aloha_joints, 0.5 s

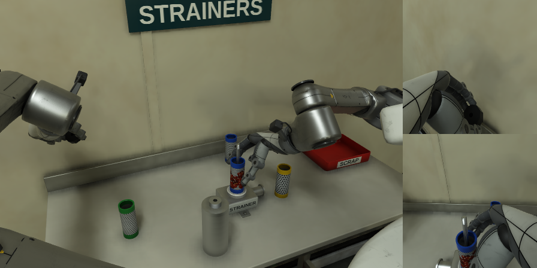R joints 81 51 -49 129 -123 89 -60, 519 -5 106, 18 57 -80, 95 -30 0, 70, tips 12 8 134, 26 94 136, 7 94 136, -11 44 71. L joints 125 84 -117 92 -92 41 -83, 719 346 218, 47 -48 -74, -72 -70 0, 32, tips 14 -26 134, 26 -74 135, 7 -74 136, -11 -47 60. Torso joints 503. Base. Camera -29 402 574, 77 -42 -47, -49 -87 -2
[2.185, 1.471, -2.051, 1.607, -1.614, 0.723, -1.451, 0.31, 0.014, -0.026, 0.134, 0.026, -0.074, 0.135, 0.007, -0.074, 0.136, -0.011, -0.047, 0.060, 1.408, 0.888, -0.854, 2.251, -2.141, 1.555, -1.041, 0.67, 0.012, 0.008, 0.134, 0.026, 0.094, 0.136, 0.007, 0.094, 0.136, -0.011, 0.044, 0.071, 0.503, 0.000, 0.000, 0.000]

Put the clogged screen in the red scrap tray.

[2.185, 1.470, -2.050, 1.607, -1.614, 0.723, -1.452, 0.16, 0.012, -0.049, 0.128, 0.024, -0.062, 0.132, 0.006, -0.062, 0.132, -0.011, -0.047, 0.060, 1.409, 0.888, -0.854, 2.251, -2.140, 1.556, -1.040, 0.43, 0.014, 0.021, 0.134, 0.025, 0.080, 0.136, 0.007, 0.080, 0.136, -0.011, 0.044, 0.071, 0.503, 0.000, 0.000, 0.000]
